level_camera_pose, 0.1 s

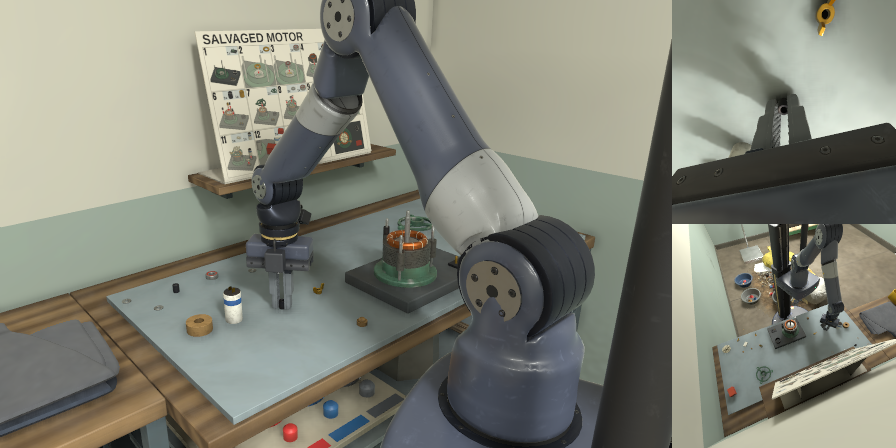R -100 486 900, 0 100 0, 99 0 -15, 11. Base. Camera 514, 0 35 94, 100 0 0
R475621475500600500599500485011 B500500500

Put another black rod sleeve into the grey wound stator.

R478618476500600500599500485000
